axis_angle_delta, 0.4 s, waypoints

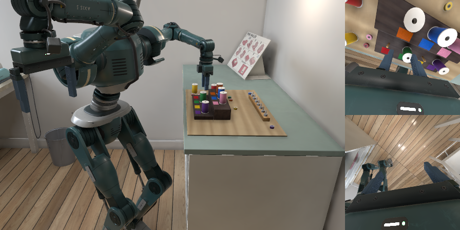R 340 -486 338, 0 0 -100, 0 -100 0, 110. L 233 434 105, 0 -1 -100, 70 -72 1, 47. Base. Camera 934 -822 568, -54 74 -40, 81 59 0

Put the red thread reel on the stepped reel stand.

right position: 0.0 0.0 0.0
left position: -3.4 15.7 -1.7; rotation: 0.97 -0.21 0.14 0.2
base: 0.0 0.0 0.0
